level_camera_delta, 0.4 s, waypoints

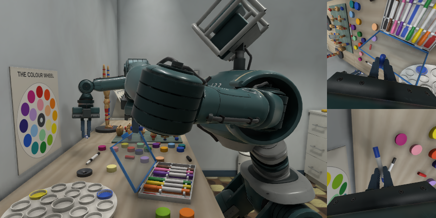R -339 236 917, 0 99 -11, 90 5 43, 11. L -88 150 688, -9 85 52, -11 51 -85, 14. Base. Camera 331, 0 13 99, 100 -1 0

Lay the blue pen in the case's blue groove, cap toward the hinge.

R550410430470424518489 L480460570502487501486 B500500500
